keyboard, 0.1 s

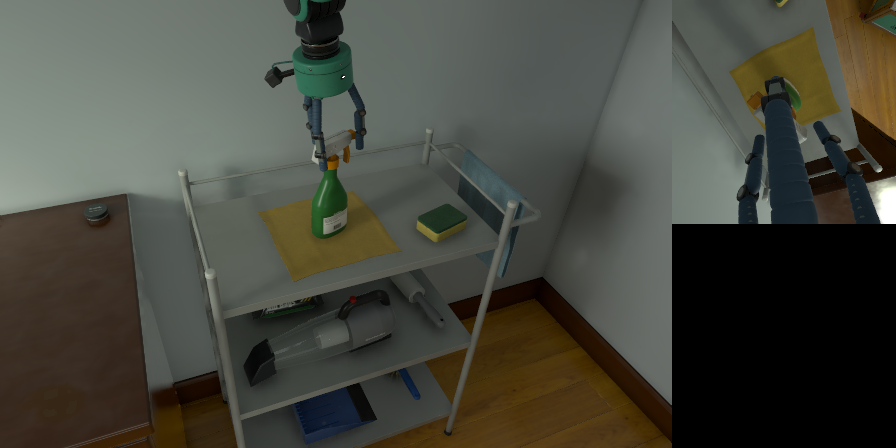R 4 488 871, 11 99 10, 65 0 -76, 90. Camera 688, 1 61 79, 100 -2 0

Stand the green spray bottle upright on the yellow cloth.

> r1 x1
